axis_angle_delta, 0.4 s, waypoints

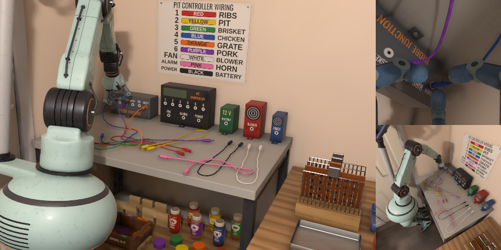R 550 254 91, 43 21 -88, -43 90 0, 26, tips 0 -21 133, 18 11 132, -18 10 132. Base. Camera -883 -749 529, 87 39 -30, 42 -91 4

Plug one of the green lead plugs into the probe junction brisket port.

position: -12.6 -1.0 -1.3; rotation: -0.34 0.46 0.82 25.8; gripper: 2.7; thumb: 0.0 0.0 0.0; index: 0.0 0.0 -0.1; middle: 0.0 0.0 0.0
base: 0.0 0.0 0.0
